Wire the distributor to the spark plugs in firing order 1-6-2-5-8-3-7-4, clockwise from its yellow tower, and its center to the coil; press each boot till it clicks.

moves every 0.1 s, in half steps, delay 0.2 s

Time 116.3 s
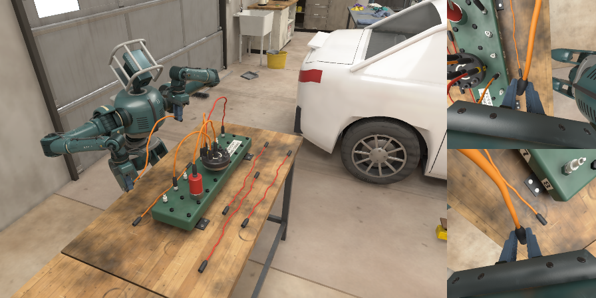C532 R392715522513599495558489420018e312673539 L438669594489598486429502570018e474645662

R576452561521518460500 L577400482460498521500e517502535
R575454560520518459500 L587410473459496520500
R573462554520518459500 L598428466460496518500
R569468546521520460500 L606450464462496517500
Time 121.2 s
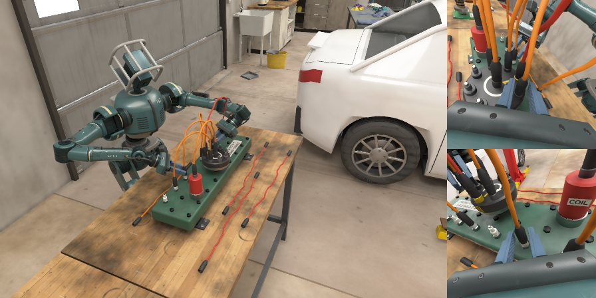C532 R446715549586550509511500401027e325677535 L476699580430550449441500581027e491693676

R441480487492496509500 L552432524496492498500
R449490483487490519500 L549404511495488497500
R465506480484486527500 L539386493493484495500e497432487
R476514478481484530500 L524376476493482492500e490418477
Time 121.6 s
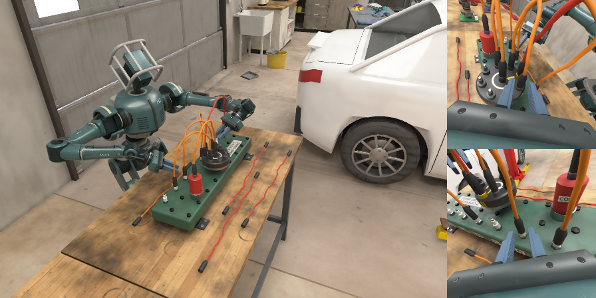C532 R437712547584553509512498401027e316678537 L484690585431549447439501579027e492689677

R480518477481484530500 L509376468496480493500e482418470
R478518474479484528500 L488380465501482489500e473414463
R474518472481484527500 L470386465508484485500e460408460
R471516469481484527500 L443404470513486481500
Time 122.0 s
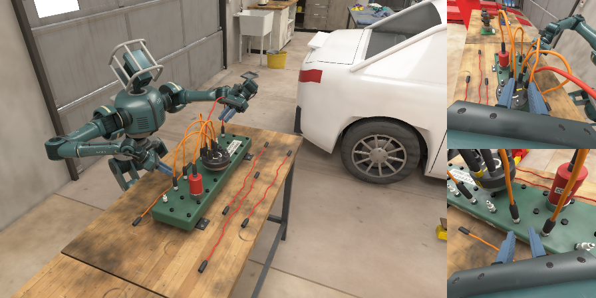C532 R431713543571570509524489404027e317675537 L490665581441550437430507571027e490674673

R471518469481486527500 L418428478517486480500
R472518471481486527500 L397456488521488479500
R471518469481484527509 L384480497527492479509
R471518467479482528500e520482499 L378510505531494478500e468454488
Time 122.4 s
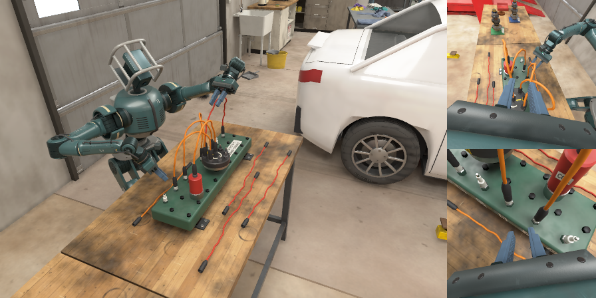C532 R425717537555583506538482409027e320673536 L479644575454562436424510564027e482656666

R470520465478482530500e523480499 L381538512536496477500e469462485
R470518465476482531500 L392566519540498479500e470474481
R469518464476482531500 L405586524543498479500
R472516464475482532500 L417600529546496479500
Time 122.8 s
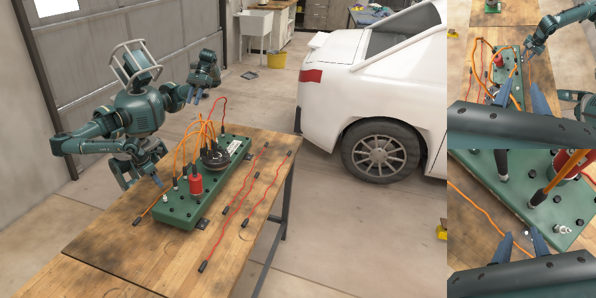C532 R419721530536593499553478418036e324670536 L454645576469581450422509562036e475646663

R471516467476482531500 L429608534544494478500
R471514467476484531500 L446616538544492478500e481506469
R473514465476484531500 L463622540544490478500e483510467
R474512467478482532500 L481624540544488478500e486520465
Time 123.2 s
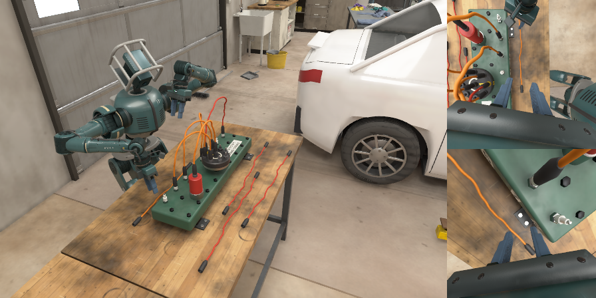C532 R412724523516598486568479430036e329668536 L436665581484596477421501561036e470645657

R475512468478482532500 L497626537541486478500e489530462
R477510470478484530500 L513628534541486478500e490538461
R477510470479484528500 L522626531541486478500e483530462
R477508470479484528500 L528624529541484478500e476528460
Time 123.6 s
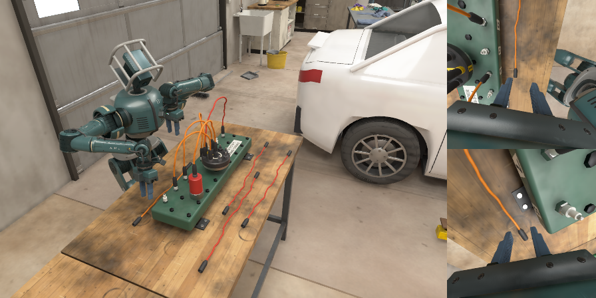C532 R407727516496596471580486442036e335665535 L431691589501600507416497554036e467649650

R477508473481484527500 L531620526540484476500e475540456
R480510477484486522500 L530606522534486478500e479550457
R484516482487490516500 L523590517525490483500
R491522489491494511500 L513566510515494490500
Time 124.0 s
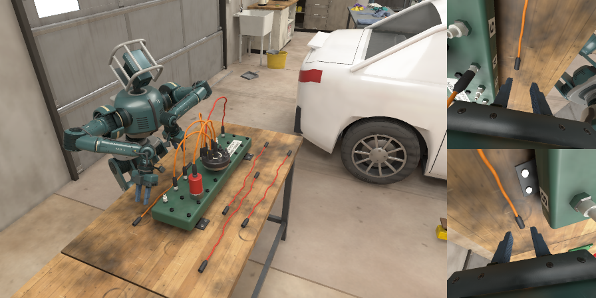C532 R402728510482588456588495453036e339664535 L436717595514592537410497543036e463656641

R498524494 L505544503507498496500
R499516498 L503522500
L500508500500500500500
R501500502
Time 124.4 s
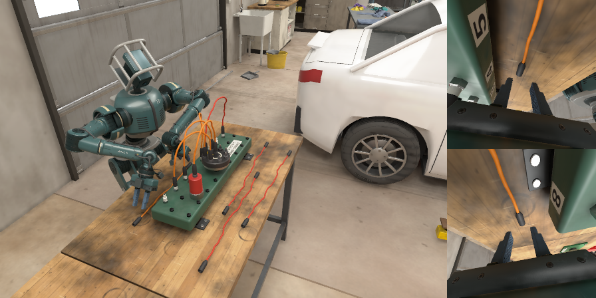C532 R400732507477583449591500458036e341665535 L440732598519584550407499538036e461665635

hold
R500502500 L501500502
R498510494504498499500 L502508506497502500500
R494522487507498499500 L508520512494502500500
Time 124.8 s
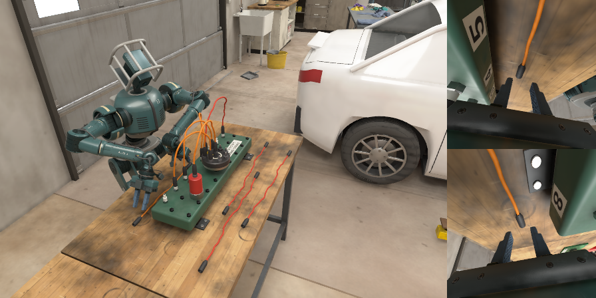C532 R400733507477583449591499458036e341665535 L440733598519584550407499538036e461666635

R492536478509498498500e484532493 L511538519493502501500
R489546475510496497500e481536493 L514548525494504502500
R489548478e488528495 L511548522
R493542485e496512498 L507542515
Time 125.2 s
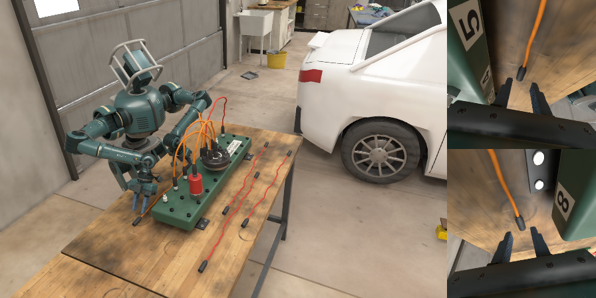C532 R399737505478585452591500459036e340669534 L441737600520586547408500539036e464666637

R496532493e502508499 L505532509
R498520494 L502522506
L500510503
hold
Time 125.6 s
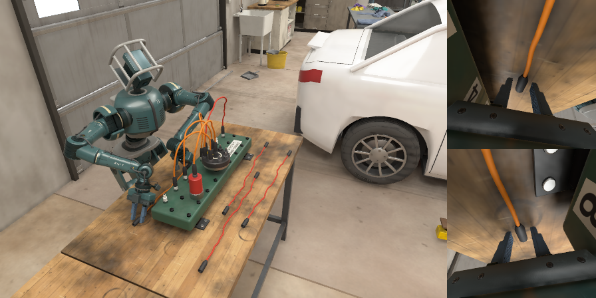C532 R397746501480587455592501460036e338673534 L443746604520587546408500540036e467670639

R500502500
R500502500500500500464 L500502500500500500464
hold
hold
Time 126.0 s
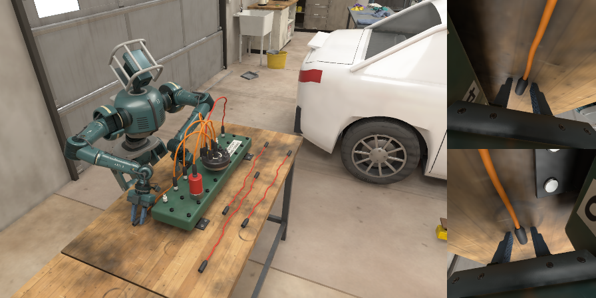C532 R397747501480587454592500460036e339673534 L443747604520587546408500540036e467671639

hold
hold
hold
R500494500502500499500 L498494501498500501500
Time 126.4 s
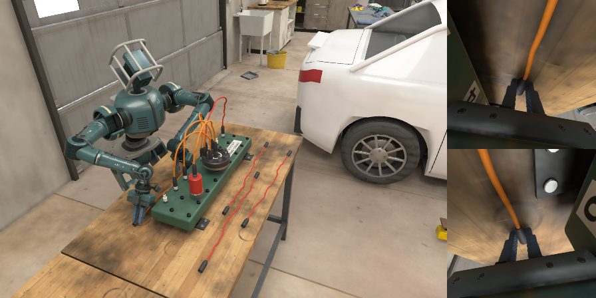C532 R397747501480587454592500460018e339673534 L443747604520587546408500540018e467671639

R500480503506500498500 L497480500494500502500
R504456507512500495500 L496458493488500505500e510468518
R508436512518500493500 L494438487484500509500e511456525
R507434515518500493500 L494436484484498509500
R507446515513500494500 L494446484487500506500
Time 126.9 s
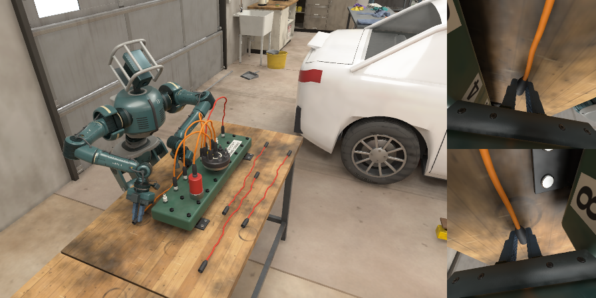C532 R397743501481589458592500460018e337672534 L443743604519589542408500540018e468668641

R508466512509500495500 L495466488491500502500
R502486506 L498486494496500501500
hold
hold
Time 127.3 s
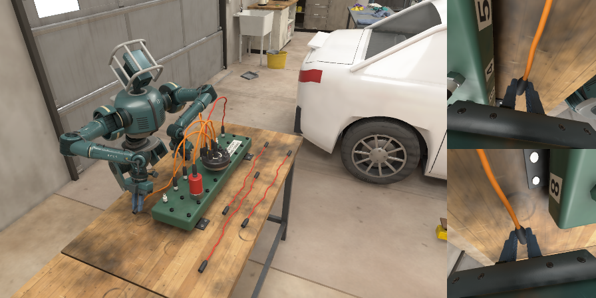C532 R399732504486593467592500460018e334669535 L442732601515593533408500540018e470661645

L500500500
R503498503500504497500 L498492501496500501500
R505496506503508492500 L494480502490502503500
R506490510505516485500 L493462504480504507500
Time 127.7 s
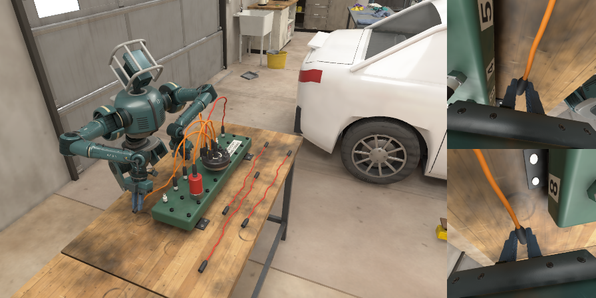C532 R399731504486594467592500460018e333669535 L441732600514593533408500540018e470661645

R507486515506522479500 L490448506471506509500
R511480519506528474500 L487432509464508510500e530458569
R515476524508532467500 L482418510458508512500e531456582
R515474527510536462500 L481404508452508515500e531462592
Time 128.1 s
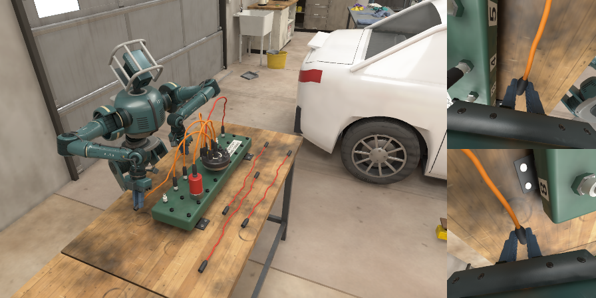C532 R400729507494596472585491449018e331669535 L440723601511598516410503543018e474656652

R516472528510540460500 L481398508451510516500e532474596
R522468531510542460500 L485392507453510516500e527484593
R525464539510542460500 L493388501458510518500e522494581
R529458549509542461500 L505382490466512522500e515500564
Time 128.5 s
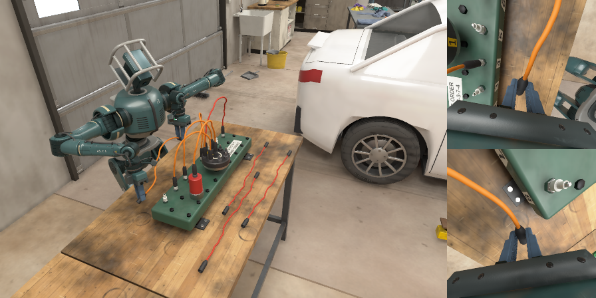C532 R404724512513596477563474427018e323671536 L436702603501598481412509547018e480648671

R532452562509540461500 L518376482476512521500
R539448570510540462500 L528372474481512521500
R544446573508542464500 L531370471483510523500
R549444572510542465500e520472499 L535372467480510523500e496494495
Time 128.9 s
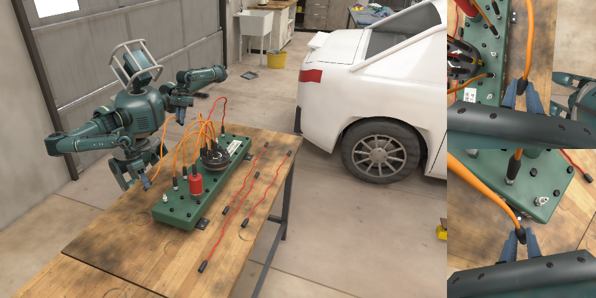C532 R410715524534591476530465411018e317671538 L438677601485591460415508552018e484648684

R551442572510542465500e531464500 L542374463473508521500e495492494
R551444572510542465500e544460499 L557386456469506519500e498500489
R551448572508542467500 L576408448466504519500e503512482
R550452570508538469500 L598438442467504517500e507522478
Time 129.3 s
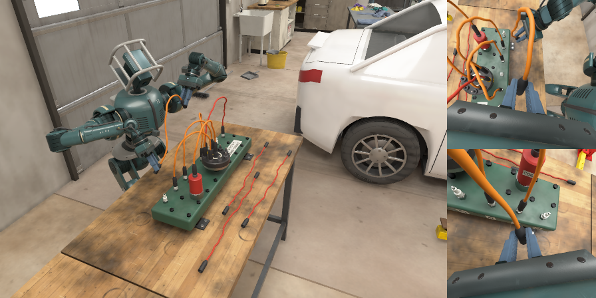C532 R420702539548582468493467406018e321666538 L446650595468579448418504557018e483647684

R549458569506536471500 L613466445469502516500e512532474
R546466569505534472500 L621494454472504513500e514542477
R543476571505532472500 L622522467475504511500e517550480
R537482571504530470500 L611548481478504511500e523558493
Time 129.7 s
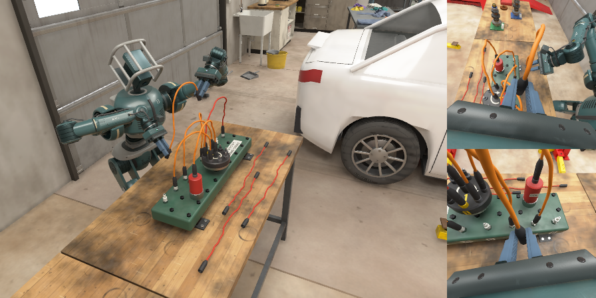C532 R430693553555572458462477411018e334657538 L467638584458562433419507558018e484651679

R527486572501528467500 L594572496479504510500e529568512
R524496564500524469500 L568588502485504507500
R526508549499520474500 L541598502492504507500
R541524523500514479500 L518606487501508507500
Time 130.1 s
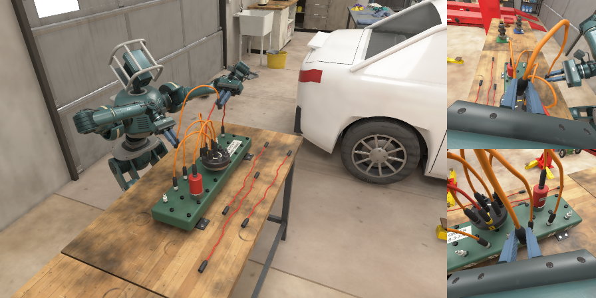C532 R437689568560560446440489421018e352648543 L489650581451548427420510560018e489663678

R561538495501510483500 L508614469511514506500
R569550475504506489500 L502614459515516505500e489530444
R559558470502504493500 L499602459514512504500
R540554479e529530496 L498580473508508501500
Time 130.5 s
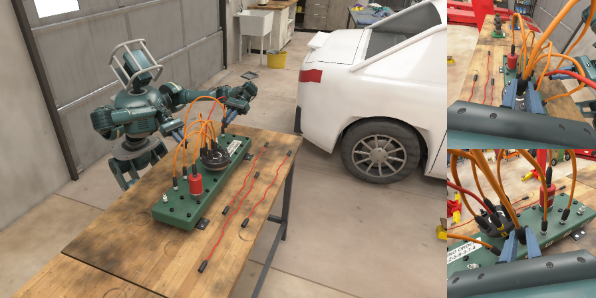C532 R448695571562551440432498427018e367648547 L493672577444547432425505566018e491676677

R521546490502500499500e520522499 L500558487
R507530496 L500534497
L499514498501500502500
hold
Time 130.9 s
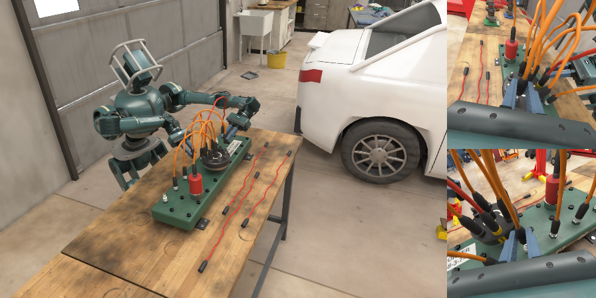C532 R455705568563550440431500428018e374655546 L493688572440550437428500569018e489681669

hold
hold
hold
R499506498 L501508504
R499512498 L502516506
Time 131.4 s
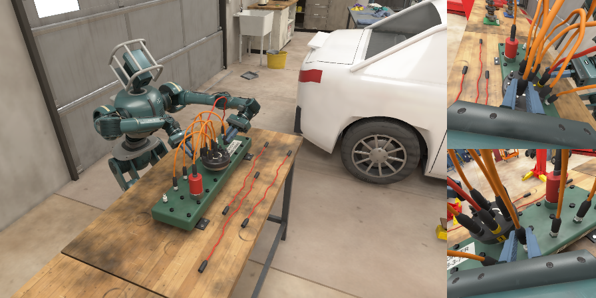C532 R455706568563550440431500428018e374656546 L493689572440550438428499569018e489682668

R499518498 L504520505
R500516500 L501520502
R498518501 L500518500
R500518500 L500520500
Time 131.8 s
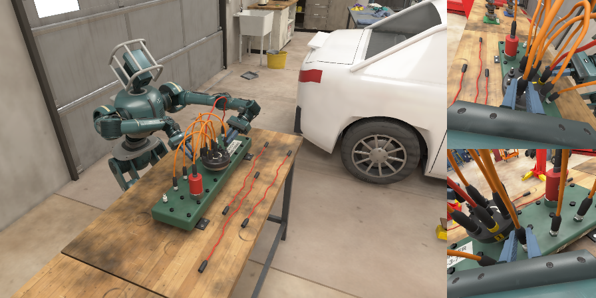C532 R455708567563550440431500428018e375657546 L493692573440550438428499569018e490684670

R500522500 L500522500
R500526500 L500526500
R500534500e513514502 L501536502
R498546501e515520503 L501554502
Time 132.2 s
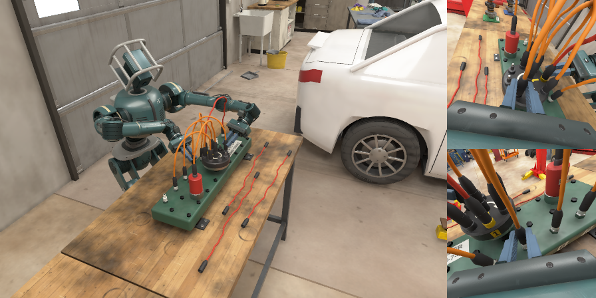C532 R455712567563550440431501428018e376659545 L493696573440550438428500569018e490686670

R500552500501500504500e514522501 L501560502
R499558498 L500566500
R499558498 L500560500
hold
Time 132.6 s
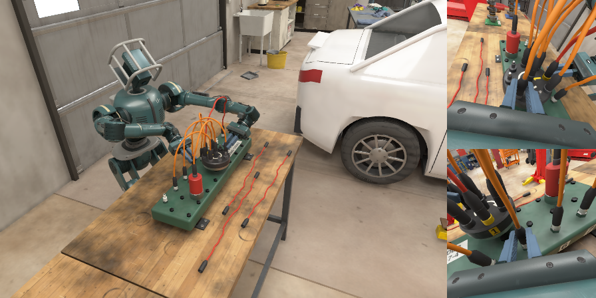C532 R455714568565544438430501428018e378661546 L493699573440546434427503568018e490689672

hold
R499532498 L500538500
R500516500 L500518500
R500508500 L501508502
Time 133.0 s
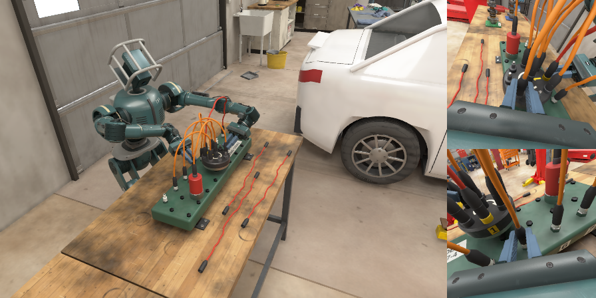C532 R455715568565544438430501428018e379662546 L493699573440545434427503568018e490690672

R500504500507500508510 L500502503507502496510e502480496
R499502498504500505509 L500502503505502496509
hold
R498500501
